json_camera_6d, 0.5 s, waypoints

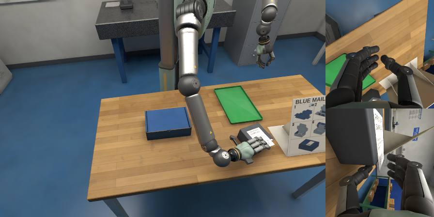R 477 190 886, 93 -13 34, 14 -73 -66, 35, tips 0 -27 145, 23 25 147, 0 26 147, -23 26 147. L 668 -289 1187, 37 73 58, 84 0 -54, 3, tips 0 11 145, 23 -10 147, 0 -10 147, -23 -10 147. Base. Camera 869, -4 -69 -72
{"right": {"position": [0.477, 0.190, 0.886], "rotation": [-0.337, -0.667, 0.664, 0.144, -0.734, -0.664], "gripper": 0.035, "thumb": [0.000, -0.027, 0.145], "index": [0.023, 0.025, 0.147], "middle": [0.000, 0.026, 0.147], "ring": [-0.023, 0.026, 0.147]}, "left": {"position": [0.668, -0.289, 1.187], "rotation": [0.394, -0.684, 0.614, 0.842, 0.000, -0.540], "gripper": 0.003, "thumb": [0.000, 0.011, 0.145], "index": [0.023, -0.010, 0.147], "middle": [0.000, -0.010, 0.147], "ring": [-0.023, -0.010, 0.147]}, "base": [0.000, 0.000, 0.000]}

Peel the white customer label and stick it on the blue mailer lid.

{"right": {"position": [0.479, 0.189, 0.886], "rotation": [-0.337, -0.668, 0.664, 0.146, -0.734, -0.664], "gripper": 0.023, "thumb": [0.000, -0.022, 0.145], "index": [0.023, 0.020, 0.147], "middle": [0.000, 0.020, 0.147], "ring": [-0.023, 0.021, 0.147]}, "left": {"position": [0.668, -0.289, 1.187], "rotation": [0.394, -0.684, 0.613, 0.841, 0.001, -0.540], "gripper": 0.003, "thumb": [0.000, 0.011, 0.145], "index": [0.023, -0.010, 0.147], "middle": [0.000, -0.010, 0.147], "ring": [-0.023, -0.010, 0.147]}, "base": [0.000, 0.000, 0.000]}
